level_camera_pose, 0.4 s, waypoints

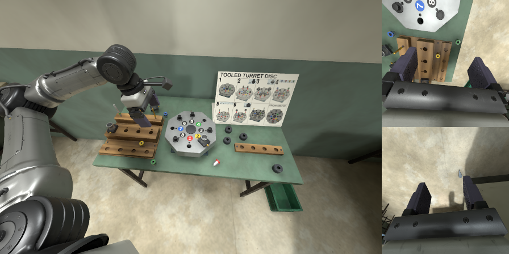R 419 366 -212, 0 100 0, 100 0 -3, 61. L -146 333 310, 20 98 -3, -12 0 -99, 94. Base. Head 40 54. Camera 629, 0 80 59, 100 0 0
R605591197500600500600500497061 L463583328520598497488500401094 B500500500 E500500

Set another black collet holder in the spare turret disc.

L454601356513599501510500400054
